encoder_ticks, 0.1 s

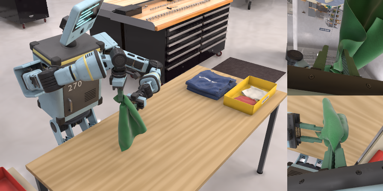R joints 122 14 -89 69 -72 104 21, 509 -75 421, -1 0 -100, 59 -81 0, 3. L joints 75 39 -75 105 -39 15 110, 481 -27 315, 22 -97 -3, 97 22 0, 32. Torso joints 504. Base. Camera 1406 -871 1138, -59 63 -51, 74 68 -2
3440,2213,1039,2829,1224,3231,2283,3,2900,2486,1197,3240,1599,2219,3300,32,504,0,0,2048

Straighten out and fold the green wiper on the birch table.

3440,2213,1039,2829,1224,3231,2283,5,2901,2487,1197,3240,1599,2220,3300,0,504,0,0,2048
